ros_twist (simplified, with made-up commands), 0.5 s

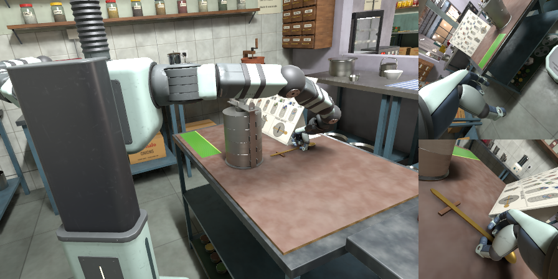R 418 -572 794, -5 20 -98, 87 49 5, 11, tips 14 22 91, 14 56 92, 5 36 62, -8 34 55. L 441 306 974, -1 -1 -100, -38 93 0, 39, tips 13 -4 105, 12 -75 105, 5 -37 62, -8 -34 55. Base. Camera -610 -372 1268, 92 15 -37, 12 -99 -9

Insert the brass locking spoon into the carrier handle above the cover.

right_twist: {linear: {x: 0.000, y: 0.002, z: -0.001}, angular: {x: 0.01, y: 0.01, z: -0.01}}
right_gripper: {position: 0.003}
right_thumb: {thumb_x: 0.000, thumb_y: 0.010, thumb_z: 0.000}
right_index: {index_x: 0.003, index_y: -0.014, index_z: 0.000}
right_middle: {middle_x: 0.000, middle_y: 0.000, middle_z: 0.000}
right_ring: {ring_x: 0.000, ring_y: 0.000, ring_z: 0.000}
left_twist: {linear: {x: 0.000, y: 0.000, z: 0.000}, angular: {x: 0.00, y: 0.00, z: 0.00}}
left_gripper: {position: 0.040}
left_thumb: {thumb_x: 0.000, thumb_y: 0.000, thumb_z: 0.000}
left_index: {index_x: 0.000, index_y: 0.000, index_z: 0.000}
left_middle: {middle_x: 0.000, middle_y: 0.000, middle_z: 0.000}
left_ring: {ring_x: 0.000, ring_y: 0.000, ring_z: 0.000}
cmd_vel: {linear: {x: 0.000, y: 0.000}, angular: {z: 0.000}}
